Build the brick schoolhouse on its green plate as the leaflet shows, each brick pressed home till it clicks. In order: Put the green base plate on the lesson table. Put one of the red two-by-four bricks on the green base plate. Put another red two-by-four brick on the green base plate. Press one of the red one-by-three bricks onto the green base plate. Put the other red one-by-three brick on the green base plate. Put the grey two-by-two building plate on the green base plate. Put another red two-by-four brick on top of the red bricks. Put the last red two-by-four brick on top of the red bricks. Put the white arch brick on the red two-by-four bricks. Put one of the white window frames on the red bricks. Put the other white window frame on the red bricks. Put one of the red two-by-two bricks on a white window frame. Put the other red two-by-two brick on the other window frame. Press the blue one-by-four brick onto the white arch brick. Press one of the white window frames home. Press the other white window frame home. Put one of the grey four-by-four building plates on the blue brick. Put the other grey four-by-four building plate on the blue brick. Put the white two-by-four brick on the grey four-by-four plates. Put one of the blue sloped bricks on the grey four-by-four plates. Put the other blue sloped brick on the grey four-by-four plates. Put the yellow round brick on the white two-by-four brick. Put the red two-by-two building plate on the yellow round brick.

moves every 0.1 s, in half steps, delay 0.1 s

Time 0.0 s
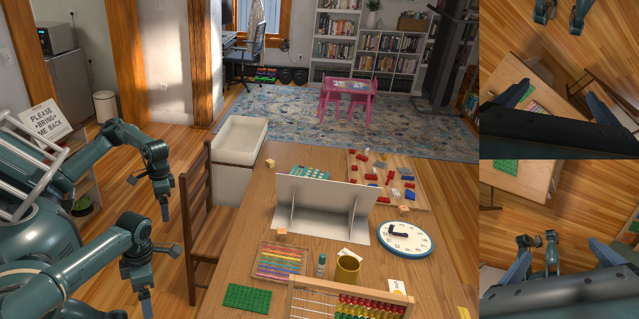C530 R448681398499600500533500406110e411622333 L443678482500600500467500594110e394635538

hold
B502502496
B506506486
B513512472
B520518458
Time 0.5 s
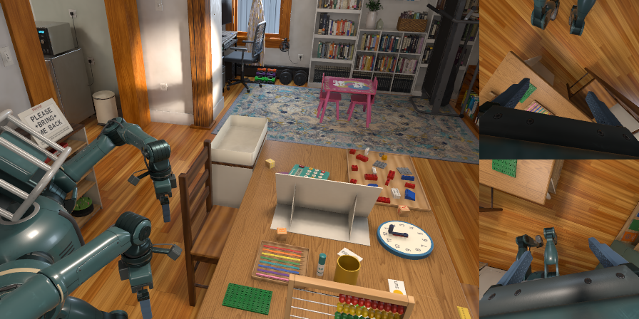C530 R447681397499600500531500405110e410622333 L445678481500600500469500595110e396635539

B526523446
B530526438
B533529431
B534530428
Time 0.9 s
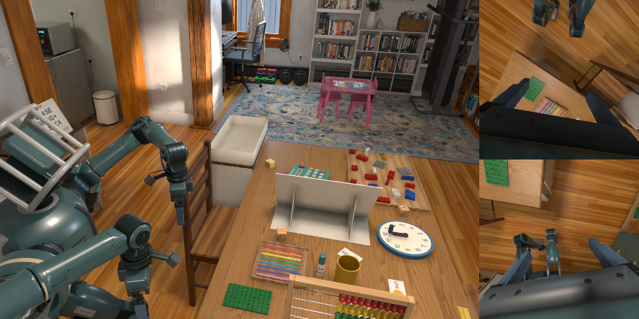C530 R448681395499600500514500401110e401622337 L460678478500600500486500599110e419635542

B536531425
B535529428
B532528432
B528525440
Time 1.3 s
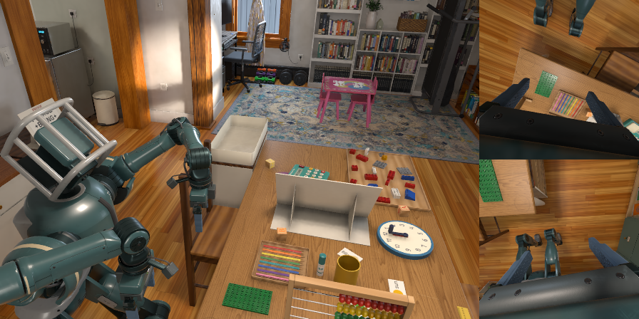C530 R448681391499600500492500400110e389622345 L478678470500600500508500600110e452635542

B524521449
B518516461
B512511474
B505505488
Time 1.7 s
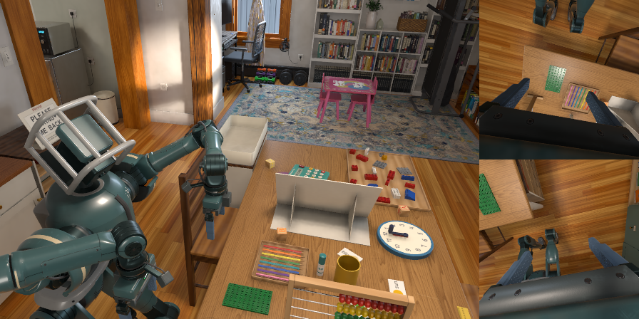C530 R447681389499600500478500402110e382622353 L488678463500600500522500598110e475635537

hold
hold
hold
hold
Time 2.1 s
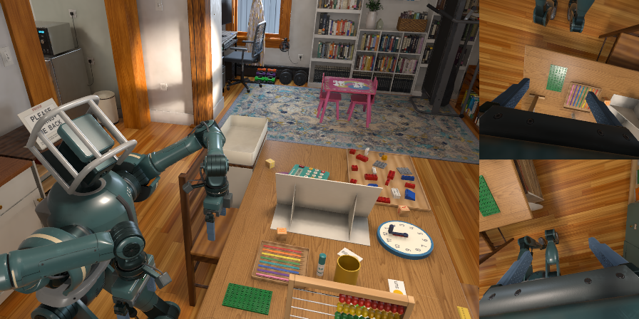C530 R447681388499600500477500403110e381622354 L488678462500600500523500597110e478635536

L519508496
L535520493
L545544492
L547566492
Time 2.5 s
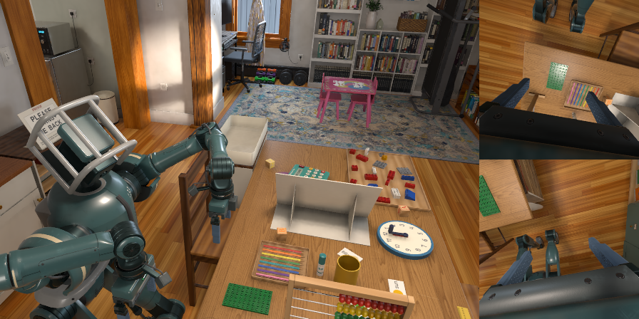C530 R447681389499600500477500403110e381622354 L493681461500600500523500597110e479636535

L543584492
L539596493
L535600493e515542490
L531602494
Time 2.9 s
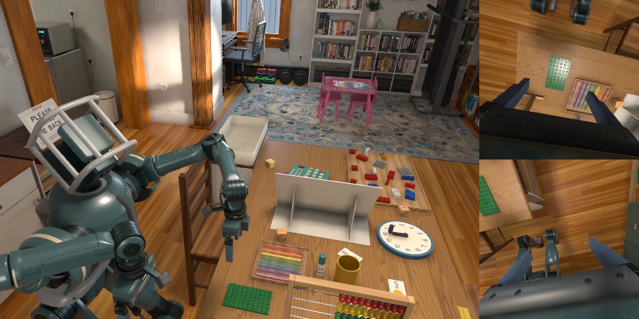C530 R447681389499600500477500403110e381622354 L503700459500600500523500597110e483646532

L529602496
L527604496
L525604495
L523600497
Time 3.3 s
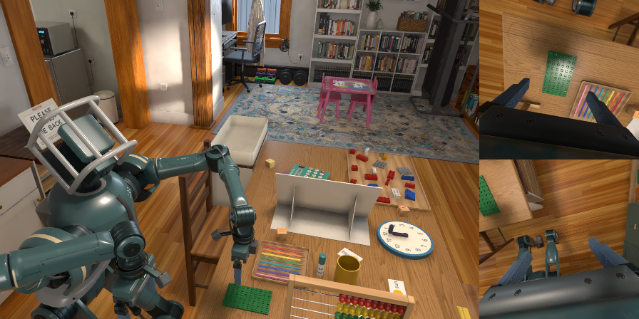C530 R447681389499600500477500403110e381622354 L509723458500600500523500597110e486656530

L519590496
L515578496
L510556497
L506538499e502514488
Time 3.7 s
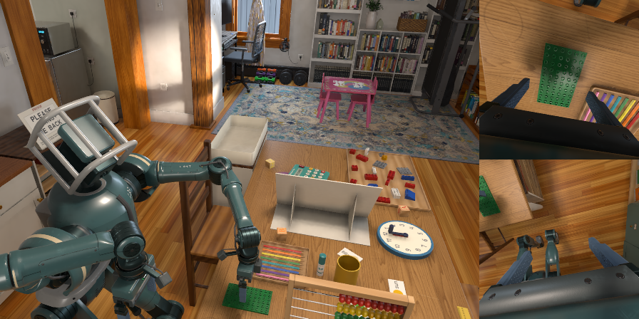C530 R447681389499600500477500403110e381622354 L513741457500600500523500597110e488667526

L504522501500500500500
L502510500
L500504500
hold
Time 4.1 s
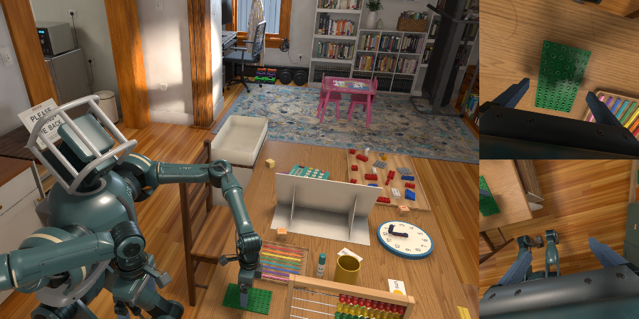C530 R447681389499600500477500403110e381622354 L514746457500600500523500597110e488670525

hold
L502512500
L504526501500498500500
L502534500
L500532500
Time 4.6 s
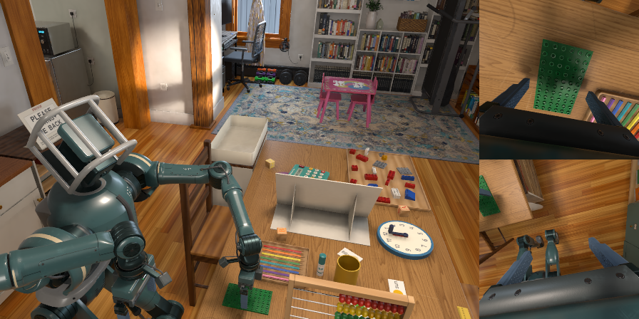C530 R447681389499600500477500403110e381622354 L514748457500600500522500597110e488671524

L498526500
L500520500
L500512500
L500508500500500500474
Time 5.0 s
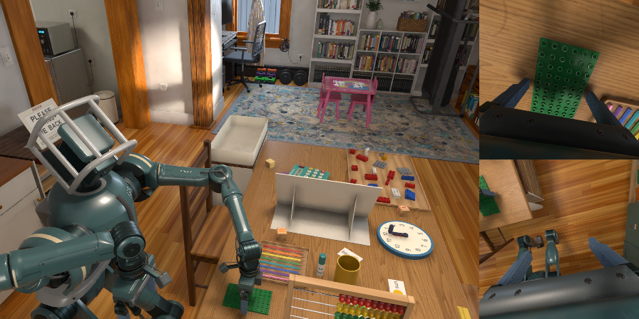C530 R447681389499600500477500403110e381622354 L514754457500600500522500598110e488675523

hold
L500500500
hold
hold
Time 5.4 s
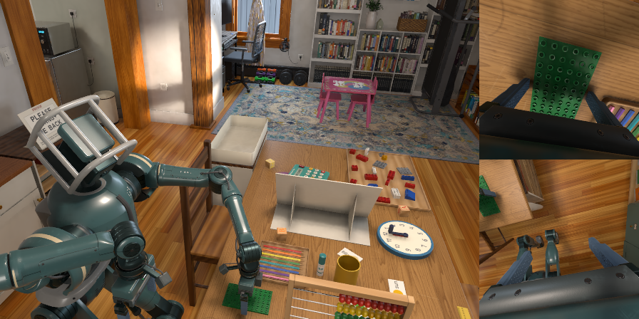C530 R447681389499600500477500403110e381622354 L514755457500600500522500598110e488675523

hold
hold
hold
hold
L500480500500500500490
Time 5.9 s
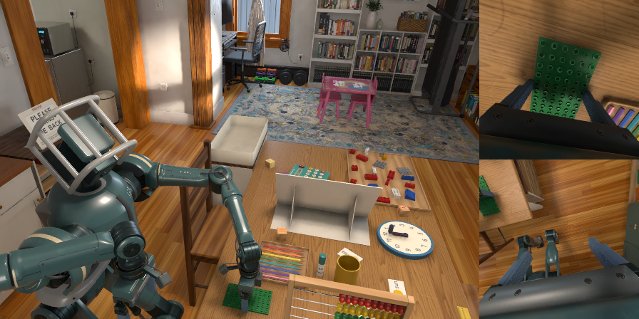C530 R447681389499600500477500403110e381622354 L514755457500600500522500598095e488675523

L500456500
L500434502
L500418502
L499404506500498500500
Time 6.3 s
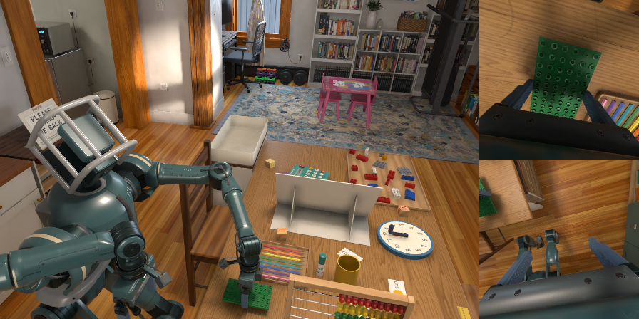C530 R447681389499600500477500403110e381622354 L514747457500600500522500598094e488671525

L498396512
L495396520500496500500
L494400527500492500500e490446529
L493400537502490500500e485444536
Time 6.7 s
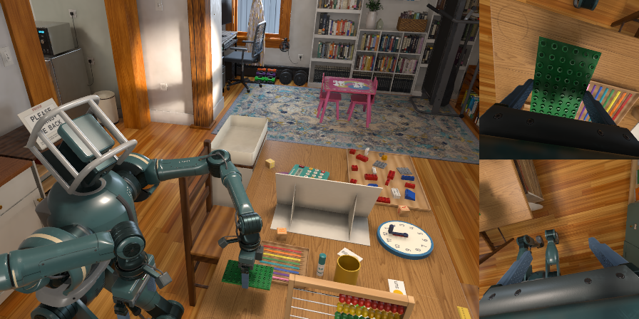C530 R447681389499600500477500403110e381622354 L513725460500600499520501598094e487660530

L488404543502488502500e482450542
L487408553500486502500e479456550
L486414561500486500500
L485422569500484500500
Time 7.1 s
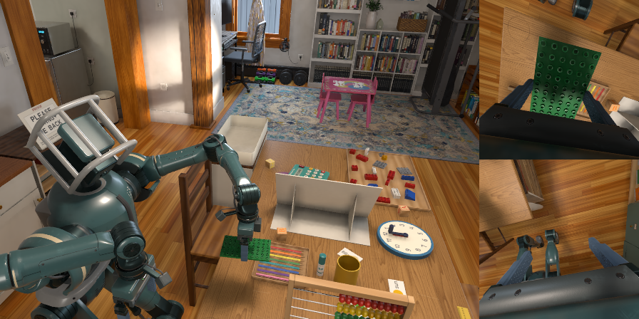C530 R447681389499600500477500403110e381622354 L511704469500600500511500599094e483649540

L482430576502480500500
L480440586502478500500
L478448588500478500500
L478462590500478502500
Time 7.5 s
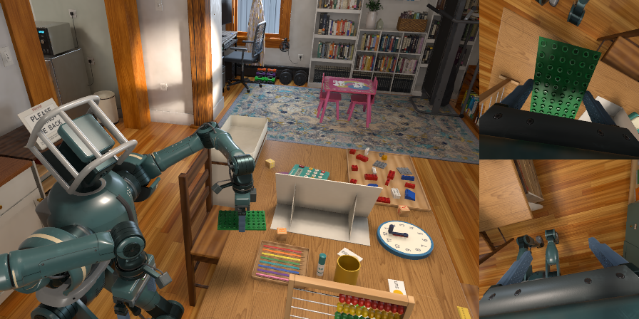C530 R447681389499600500477500403110e381622354 L507689486501600500497500600094e476643554

L478474588502478502500e457500569
L482486572502482500500
L487494555500486500500
L494498531
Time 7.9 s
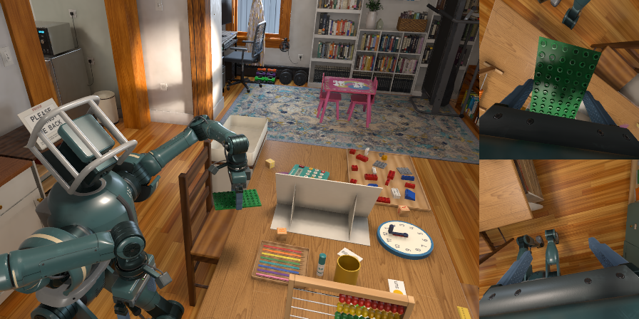C530 R447681389499600500477500403110e381622354 L502682504500600500482500598094e467644569

hold
hold
hold
hold
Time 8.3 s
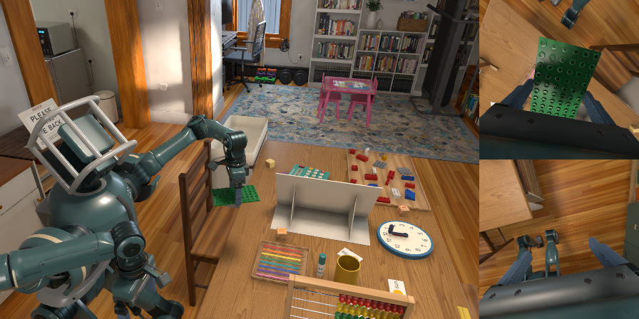C530 R447681389499600500477500403110e381622354 L502682508500600500479500598094e465645572

B499501504
B497503510
B495506517
L498500502 B494508525
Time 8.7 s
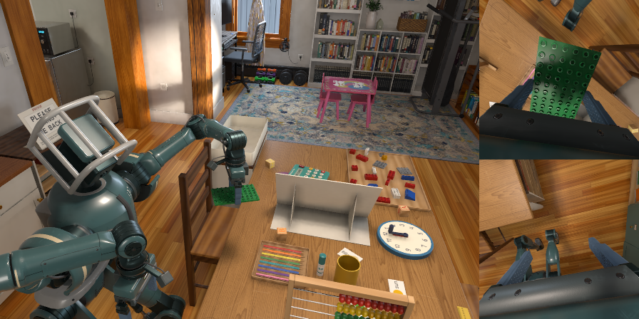C530 R448681390499600500478500402110e382622354 L501682510500600500477500597094e464645574

B492510532
B491513538
B489515544
B487517551
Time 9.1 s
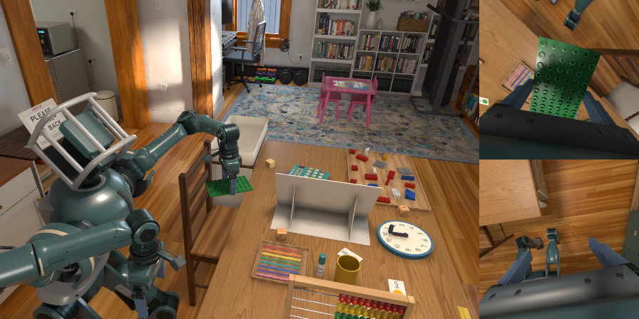C530 R452681401499600500487500401110e390622359 L494682525500600500469500595094e452645585

B485518556
B484520561
B483521565
B481522570
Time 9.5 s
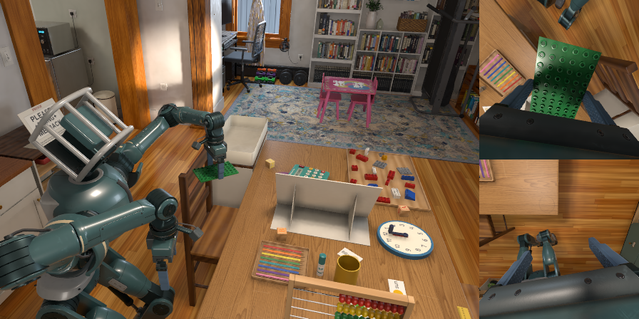C530 R459681422499600500504500400110e405622371 L479682552500600500453500588094e427645604

B480524575
B479525578
B479526581
B478526582
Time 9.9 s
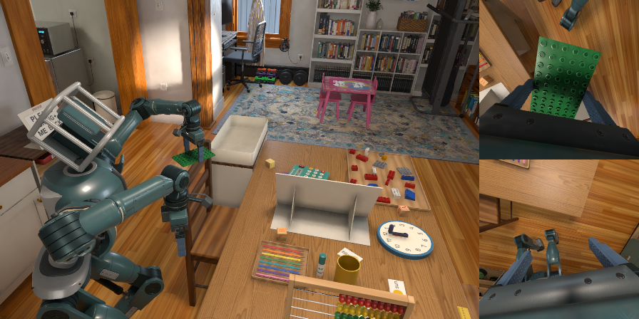C530 R462681452499600500526500403110e420622389 L453682583500600500435501576094e390645622

B478526583
B477527585
B478526583
B478526582
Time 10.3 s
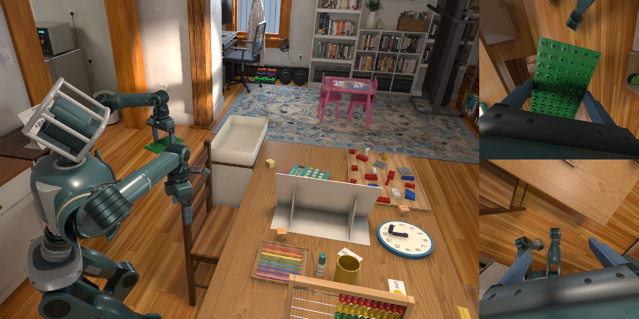C530 R457681485499600499549500413110e432622414 L415682609500600500418501557094e345645631

B478526581
B478526582
B479525578
B481524574
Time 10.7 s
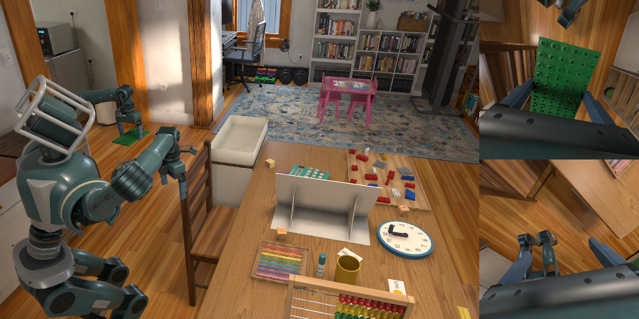C530 R444681515499600499569500428110e437622441 L372682626501600500406501535094e299645629

B481523572
B482521567
B484520562
L502498500500500502500 B485518557
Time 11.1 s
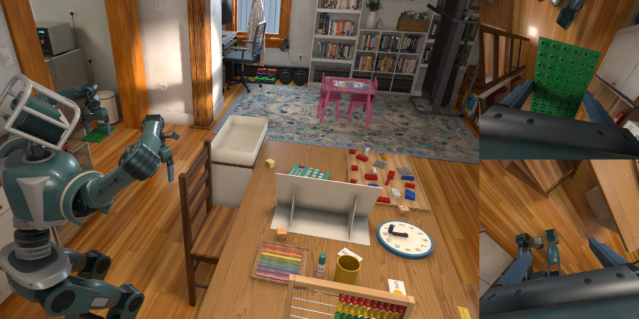C530 R426681538500600499583500445110e437622464 L333682631501600500401501514094e261645618

B487517552
L500500498 B488515546
B490513540
B492511533
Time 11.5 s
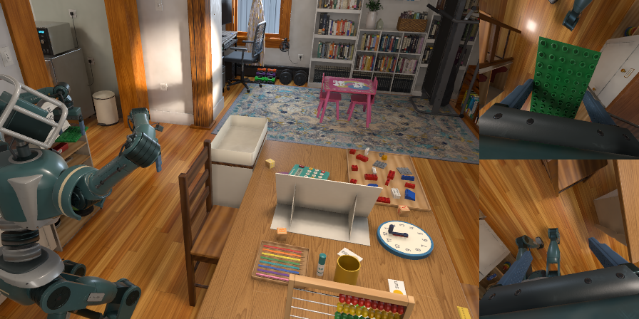C530 R411681553500600499591500459110e433622481 L304682629500600500400500497094e234645605

B494509526
B495506519
B497504513
hold
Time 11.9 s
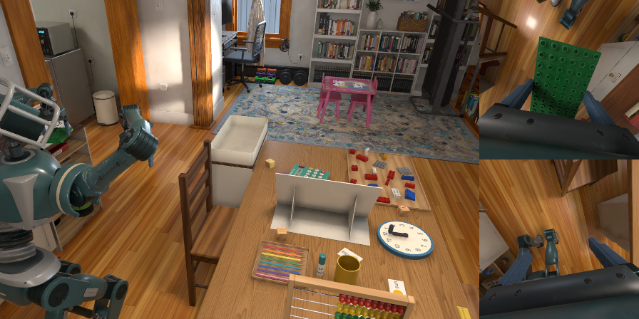C530 R402681559500600499594500467110e430622490 L289682626500600500401500489094e222645597

B501501501
B504501499
B509502500
B513502500
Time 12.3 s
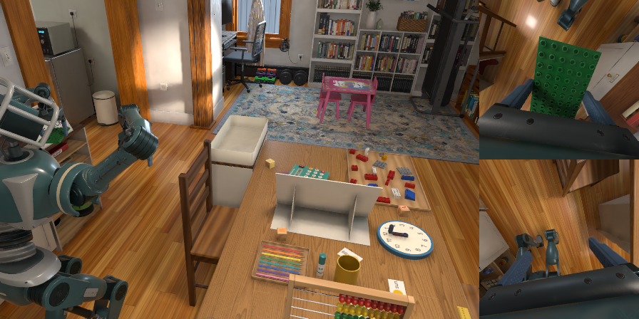C530 R401681560500600499595500468110e430622491 L287682626500600500401500488094e220645597

B516503500
B519504500
B523505500
B527505500
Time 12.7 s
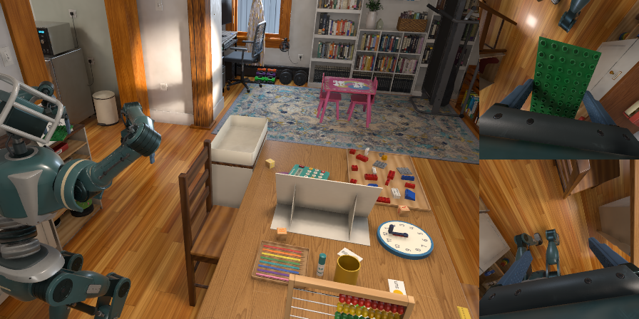C530 R402681567500600499595500468110e431622498 L288682633500600500401500488094e221645603

B530506499
B533507499
B537507500
B541508500
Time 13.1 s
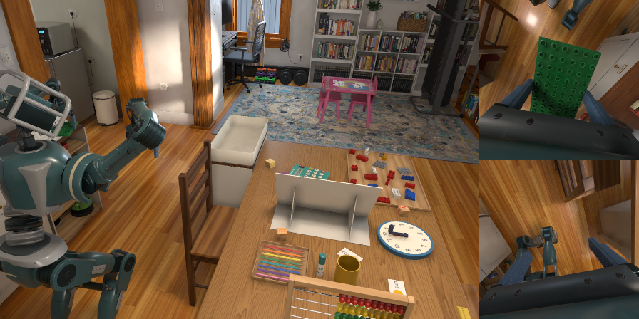C530 R404681580500600499595500467110e432622511 L290682646500600500401500488094e223645616

B544509500
B546509499
B549509499
B552510499
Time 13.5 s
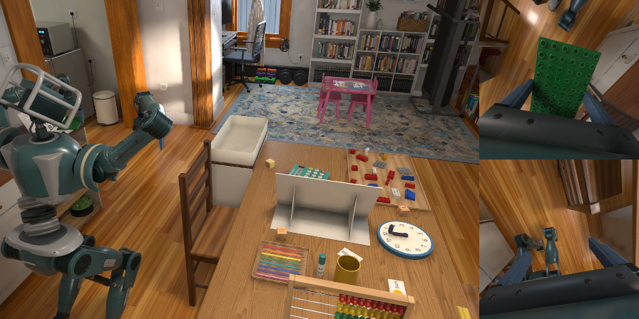C530 R406681599500600499595500467110e435622530 L293682665500600500401500488094e226645635

B554511500
B557512500
B559512500
B562512499
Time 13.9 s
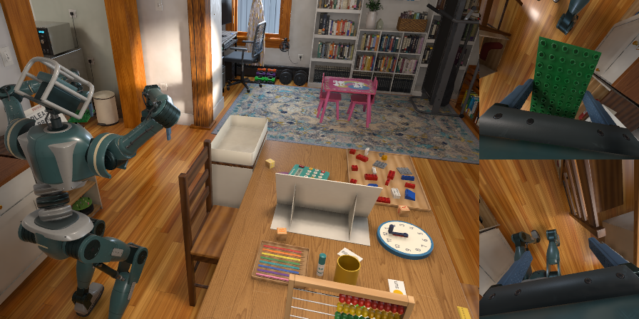C530 R410681622500600499594500467110e438622553 L296682688500600500401500488094e229645659

B563512499
B565513499
B567513499
B569514499
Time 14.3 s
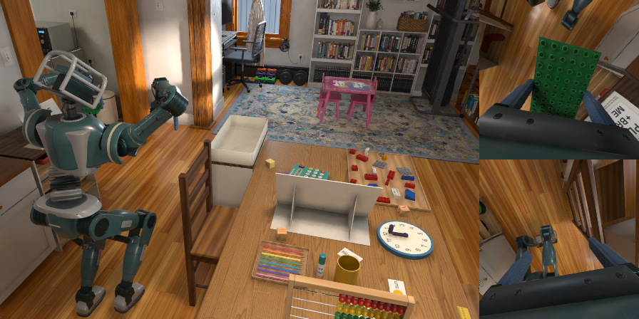C530 R414681650500600499594500467110e442622581 L301682716500600500401500489094e234645687

B571514500
B572514500
B572514499
B572514499
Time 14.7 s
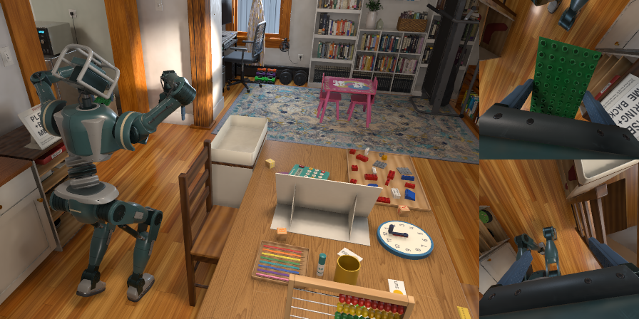C530 R418681681500600499594500467110e446622612 L305682748500600500401500489094e238645719

B574515499
B574515499
B575515499
B574514500
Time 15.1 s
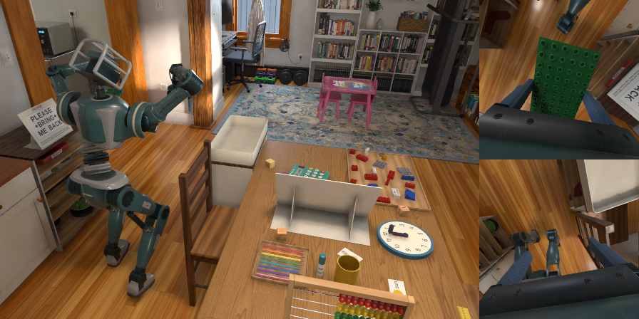C530 R423681713500600499594500467110e451622644 L310682780500600500401500489094e243645751

B574514500
B574515499
B574515499
B574514499
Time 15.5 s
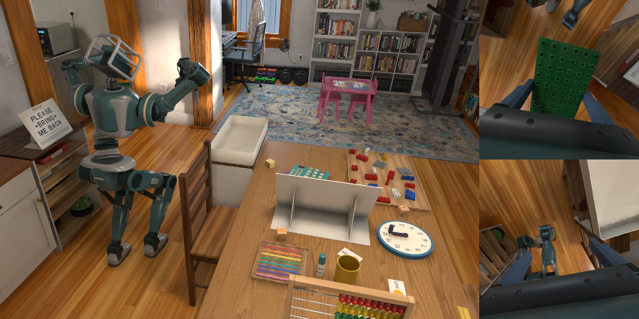C530 R428681746500600499594500466110e456622676 L315682813500600500401500489094e248645784

B572514499
B571514499
B569514500
B570514500
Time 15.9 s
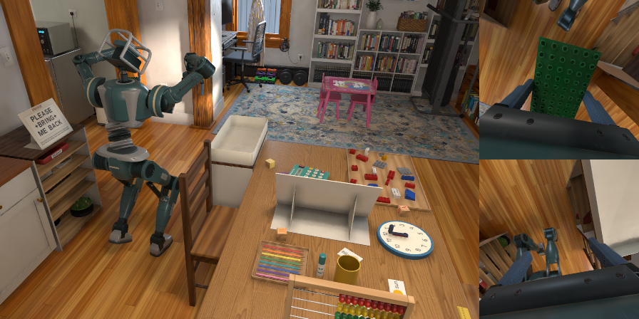C530 R433681778500600499594500466110e461622708 L320682845500600500401500490094e253645816

B567513499
B567513499
B564513499
B562512499
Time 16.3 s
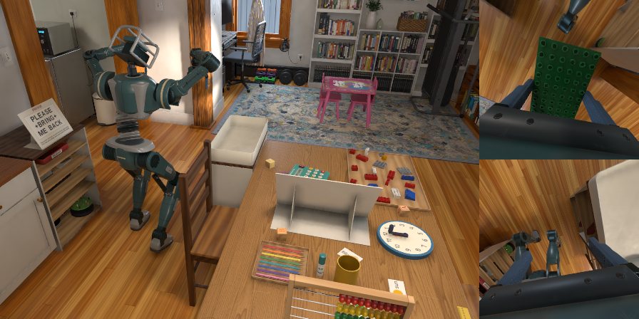C530 R438681807500600499594500466110e465622738 L325682875500600500401500490094e258645846

B560512499
B558511500
B555511500
B553510500
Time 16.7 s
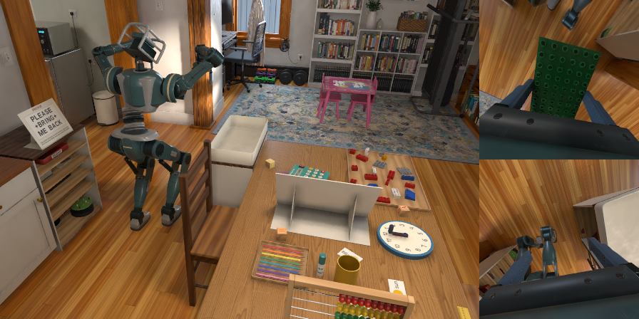C530 R442681834500600499594500466110e469622764 L330682902500600500401500490094e262645873

B550510499
B547509499
B544509499
B541508500
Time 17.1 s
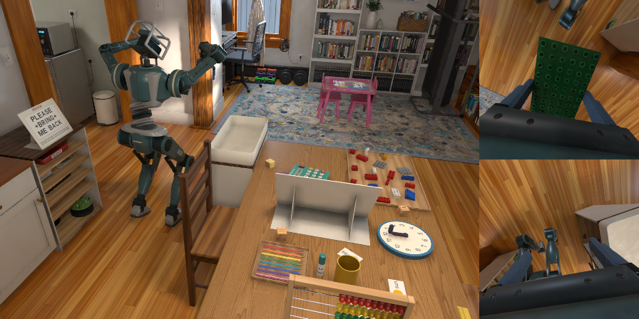C530 R446681856500600499594500466110e473622786 L333682924500600500400500490094e266645896

B538508500
B535507500
B531506500
B528505500
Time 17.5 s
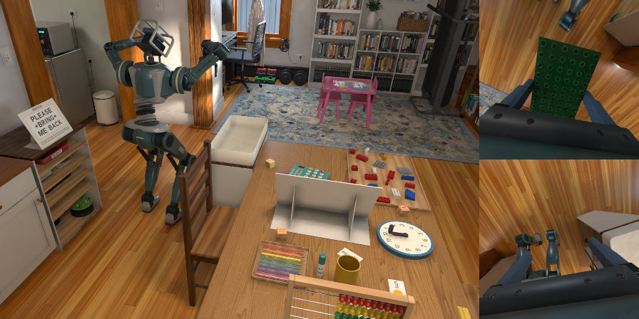C530 R448681873500600499594500466110e475622803 L336682941500600500400500490094e268645913

B525505499
B521504499
B517503500
B513503500
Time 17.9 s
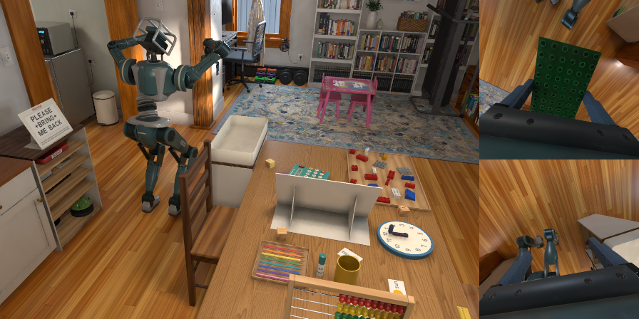C530 R450681884500600499594500465110e477622814 L338682952500600500400500490094e271645924

B510502500
B506501500
B503501500
B502501499
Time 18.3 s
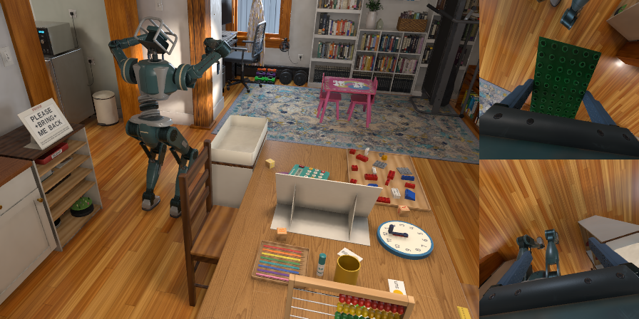C530 R451681889500600499594500465110e478622819 L339682957500600500400500490094e271645929

B504500496
B508500493
B512500490
B516501487
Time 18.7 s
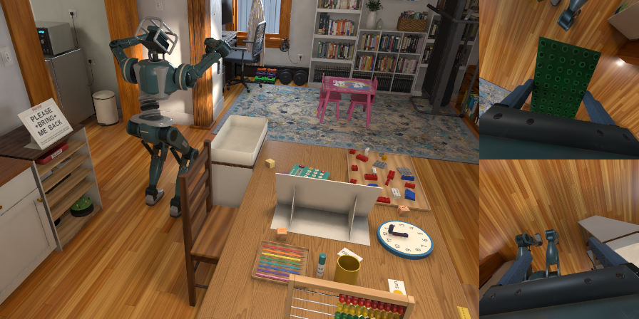C530 R452681889500600499593500464110e478622819 L340682959500600500400500491094e273645931

B519501483
B522501480
B525501478
B529501475
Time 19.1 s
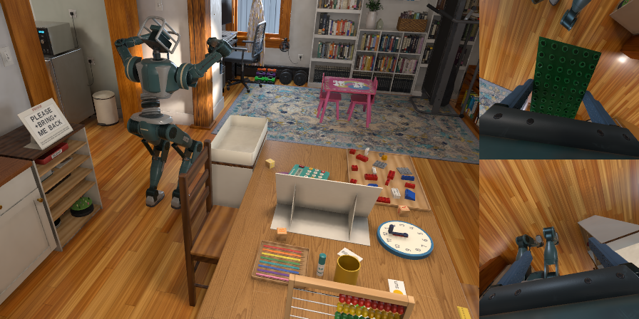C530 R457681892500600499592500460110e480622821 L349682967500600500400500496094e280645943

B532501472
B535501469
B538501466
B541501464
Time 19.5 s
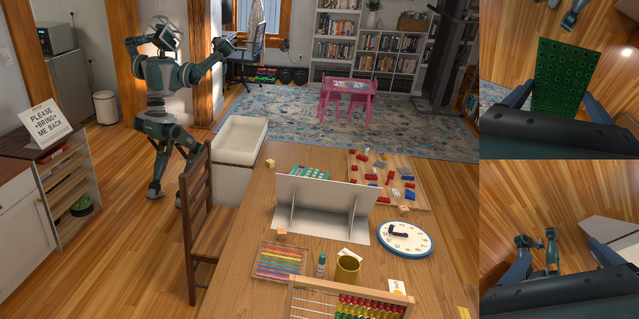C530 R466681897500600499588500452110e482622824 L364682981500600500400500505094e294645962

B544501461
B547501459
B550501457
B552501455
